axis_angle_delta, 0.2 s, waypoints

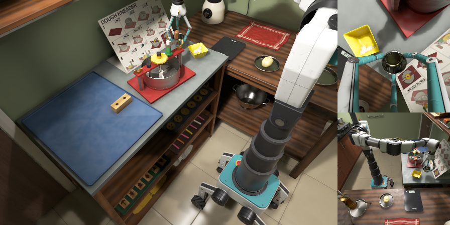R 697 -252 928, 1 0 -100, 98 19 1, 64, tips 0 -38 199, 33 20 200, -34 20 199. Base. Camera -15 664 1677, 42 -47 -78, -78 -63 -5

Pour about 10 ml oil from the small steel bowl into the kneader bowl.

position: -4.7 1.8 4.4; rotation: 0.40 0.45 -0.79 0.3; gripper: 5.0; thumb: 0.0 1.0 -0.2; index: -1.4 -0.8 -0.3; middle: 1.5 -0.9 -0.3
base: 0.0 0.0 0.0
